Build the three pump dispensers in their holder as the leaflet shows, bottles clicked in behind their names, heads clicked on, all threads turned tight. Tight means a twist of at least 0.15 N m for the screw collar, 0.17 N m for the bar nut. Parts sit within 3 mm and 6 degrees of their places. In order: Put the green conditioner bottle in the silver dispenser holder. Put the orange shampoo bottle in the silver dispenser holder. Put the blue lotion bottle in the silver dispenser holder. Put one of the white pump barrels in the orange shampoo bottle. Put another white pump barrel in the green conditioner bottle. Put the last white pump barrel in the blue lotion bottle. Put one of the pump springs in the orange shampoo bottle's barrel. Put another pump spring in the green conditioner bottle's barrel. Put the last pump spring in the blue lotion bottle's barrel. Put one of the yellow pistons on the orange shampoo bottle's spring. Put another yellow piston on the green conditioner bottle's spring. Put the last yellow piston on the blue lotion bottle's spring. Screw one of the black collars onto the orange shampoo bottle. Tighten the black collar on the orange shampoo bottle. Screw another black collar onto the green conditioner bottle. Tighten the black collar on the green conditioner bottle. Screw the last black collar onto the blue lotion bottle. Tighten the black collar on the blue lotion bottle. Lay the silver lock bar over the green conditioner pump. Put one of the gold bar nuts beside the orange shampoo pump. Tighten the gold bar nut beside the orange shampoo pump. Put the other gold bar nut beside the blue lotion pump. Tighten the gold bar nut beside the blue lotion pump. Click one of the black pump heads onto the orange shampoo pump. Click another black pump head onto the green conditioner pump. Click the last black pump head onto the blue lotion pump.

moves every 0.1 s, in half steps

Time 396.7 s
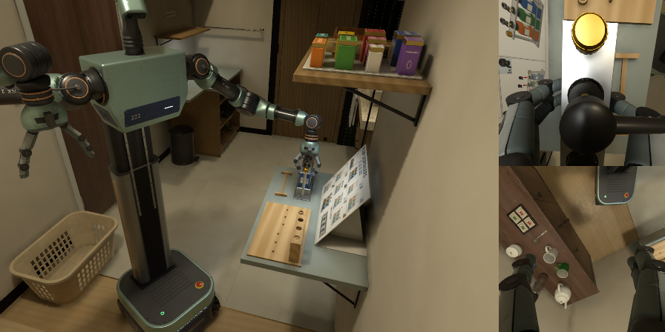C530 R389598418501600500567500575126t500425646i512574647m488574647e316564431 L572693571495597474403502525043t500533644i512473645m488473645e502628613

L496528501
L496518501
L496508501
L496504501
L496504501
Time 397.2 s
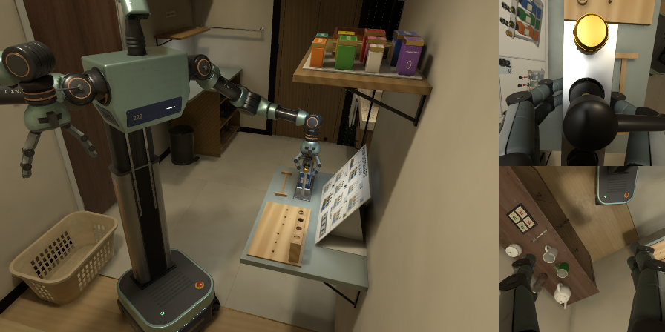C530 R390598418500600500567500574126t500425646i512574647m488574647e316564431 L572693571494597475403501525043t500533644i512474645m488473646e502627614

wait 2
Lt500464486i500528491m500529490
Lt500482496i500514497m500515497
L496504501t500501500i500501500m500501500
Lt500502500i500499500m500499500
Lt500502500i500498500m500498500
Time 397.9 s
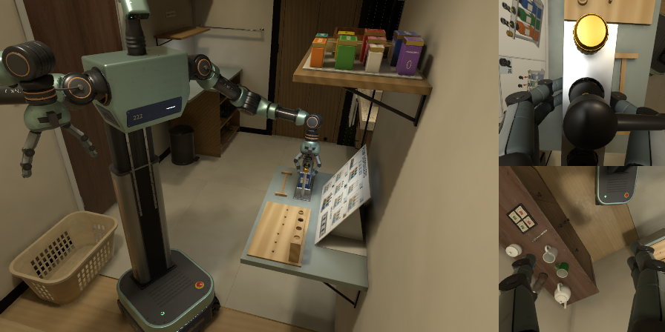C530 R391598418500600500567500574126t500425646i512574647m488574647e316564431 L572692571494597475403501525046t500535644i512472646m488472646e502627614

Lt500503500i500497500m500497500
Lt500503500i500497500m500497500
hold
Lt500499500i500495500m500495500
Lt500499501i500495500m500495500
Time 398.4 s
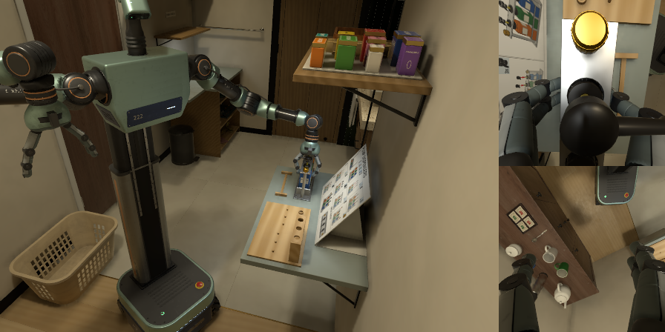C530 R391598418500600500567500575126t500425646i512574647m488574647e316564431 L571693571494597475403500525054t500538644i512468646m488467646e501627614

hold
L498496501t500500501
Lt500501501i500498501
L498494501
L498494501
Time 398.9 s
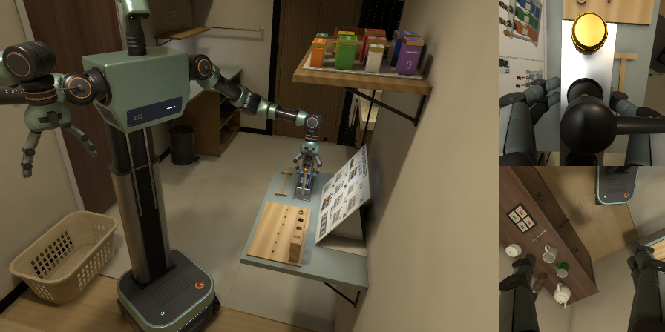C530 R391598418500600500567500575126t500425646i512574647m488574647e316564431 L571693571493597475403500525058t500538645i512463647m488464646e501627615

L500476506
L503448514
L504420522
L503404527
L506400534
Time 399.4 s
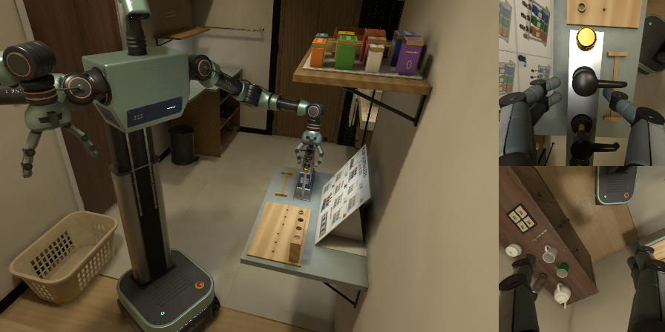C530 R391598418500600500567500575126t500425646i512574647m488574647e316564431 L572681573494597475403500525058t500538646i512463647m488464646e503618622

L509402539
L512416551
L515426567
L516448569
L514472563
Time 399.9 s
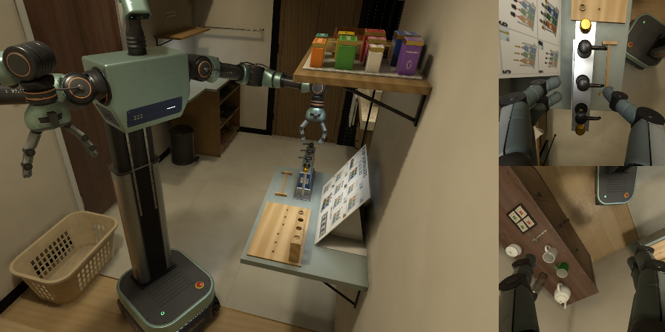C530 R391598418500600500567500575126t500425646i512574647m488574647e316564431 L576659587494597475403500525058t500538646i512463647m488464646e506597632

L507510544
L504544524
L500572506
L497590491
L493598481
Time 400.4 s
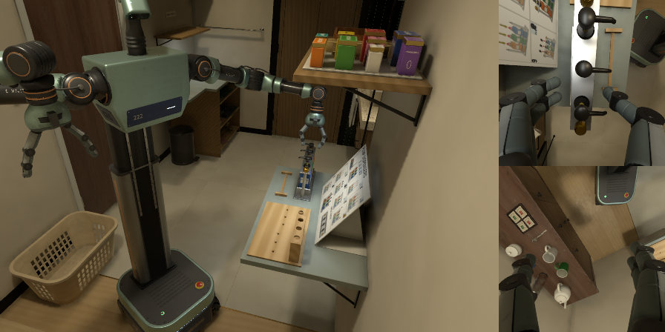C530 R391598418500600500567500575126t500425646i512574647m488574647e316564431 L578670594493596474403500525058t500538646i512463647m488464646e505606629

L491600475
L492588477
L491572482
L493546487
L496518495
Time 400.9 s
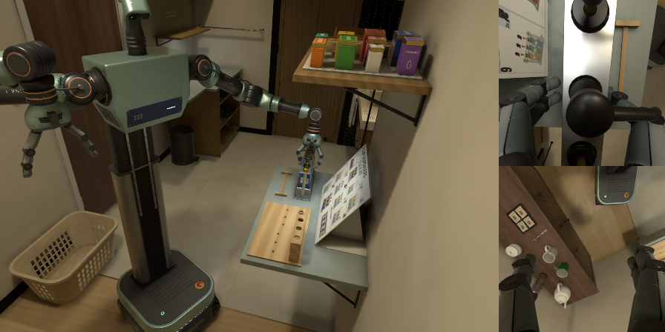C530 R391598418500600500567500575126t500425646i512574647m488574647e316564431 L576692588493596475403500525058t500538646i512463647m488464646e503621619

hold
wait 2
Lt500499500i500501500m500501501
Lt500495500i500505500m500505501
Lm500505500
Lt500495500i500505500m500505500
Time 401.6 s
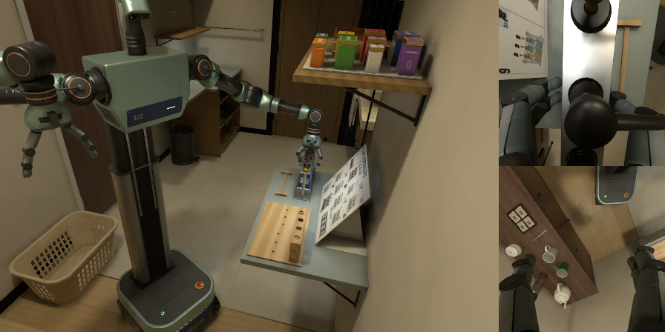C530 R391598418500600500567500575126t500425646i512574647m488574647e316564431 L576692588493597475403500525052t500535646i512466647m488467647e503621619

Lt500500499i500505500m500506500
Lt500501500i500505500m500505500
Li500506500m500505500
Li500506500m500500499
Lt500498500i500501500m500501500
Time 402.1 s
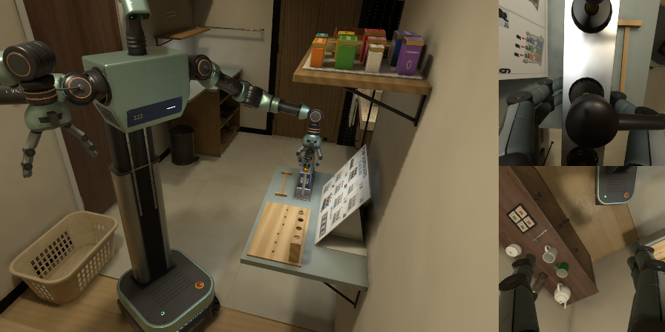C530 R391598418500600500567500574126t500425646i512574647m488574647e316564431 L576692588494597475403500525048t500536646i512472647m488471647e503621619

Lt500482496i500512497m500513497
Lt500468489i500523492m500524492
Lt500460483i500531488m500531488
Lt500462484
L498504501t500461483i500532487m500532488
L499518503
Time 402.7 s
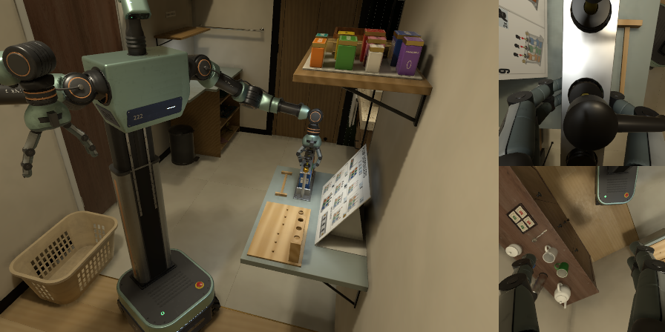C530 R391598418500600500567500575126t500425646i512574647m488574647e316564431 L576693588494597475403500525043t500533645i512473646m488473646e503621619

L499530503i500531488
L499542503
L499546503
L499546503
hold
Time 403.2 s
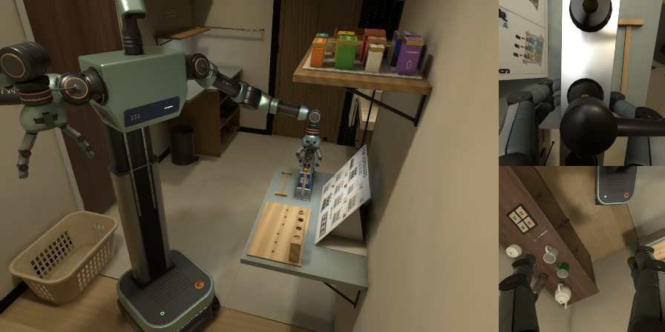C530 R389598418501600500567499575126t500425646i512574647m488574647e316564431 L576693588495597475403502525043t500533644i512473646m488473646e504622617

hold
L497538503
L497528503
L497516503
L497506503
